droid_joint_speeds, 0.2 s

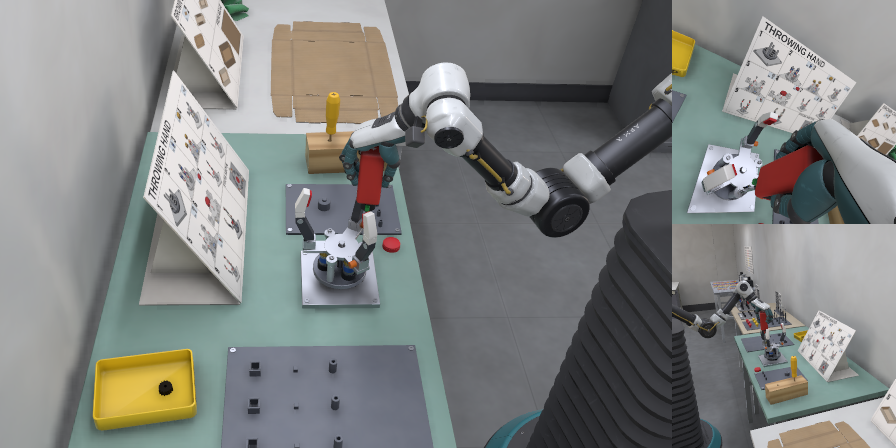R joints 44 -3 93 -23 -103 23, 575 -273 259, -1 -1 -100, 83 -56 -1, 36, tips 8 20 124, 21 69 125, 5 73 126, -13 74 122, -28 68 109. Torso joints 397. Base. Camera 916 653 1013, -22 -72 -66, -97 25 6

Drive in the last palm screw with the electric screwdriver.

[-0.03, 0.16, 0.20, 0.52, -0.05, -0.48, 0.78, 0.000, 0.000, 0.000, 0.000, 0.000, 0.000, 0.000, 0.000, 0.000, 0.000, 0.000, 0.000, 0.000, 0.000, 0.000, 0.001, 0.000, 0.000, 0.00]
